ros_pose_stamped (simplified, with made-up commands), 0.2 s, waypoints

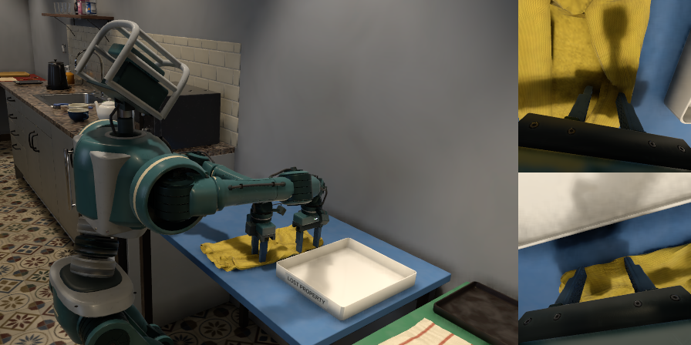R 588 -119 819, 0 1 -100, -100 2 0, 64. L 411 -84 820, -1 1 -100, -16 -99 -1, 41. Base. Camera -388 -1090 1507, 58 75 -31, 80 -60 5
right_pose: {position: {x: 0.5877, y: -0.1194, z: 0.8188}, orientation: {x: -0.700, y: 0.714, z: 0.002, w: 0.004}}
right_gripper: {position: 0.0637}
left_pose: {position: {x: 0.4106, y: -0.0842, z: 0.8198}, orientation: {x: -0.997, y: 0.082, z: 0.003, w: 0.006}}
left_gripper: {position: 0.0405}
base: {forward: 0.0000, left: 0.0000, turn_left: 0.000}

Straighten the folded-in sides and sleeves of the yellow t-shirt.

right_pose: {position: {x: 0.5877, y: -0.1193, z: 0.8120}, orientation: {x: -0.700, y: 0.714, z: 0.002, w: 0.004}}
left_pose: {position: {x: 0.4107, y: -0.0841, z: 0.8198}, orientation: {x: -0.997, y: 0.082, z: 0.003, w: 0.006}}
base: {forward: 0.0000, left: -0.0001, turn_left: 0.000}
